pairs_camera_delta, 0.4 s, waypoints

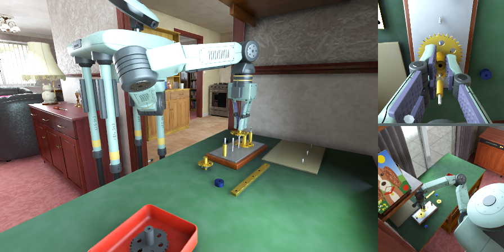R 185 -6 672, 1 97 25, -73 -17 67, 11. Base. Camera 1083, -1 -97 -25

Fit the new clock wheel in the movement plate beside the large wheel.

position x=+0 y=+31 z=+8 rotation rx=+0.0 ry=+0.0 rz=+0.1 grip=-4 | base forward=+0 left=+0 turn_left=+0.0
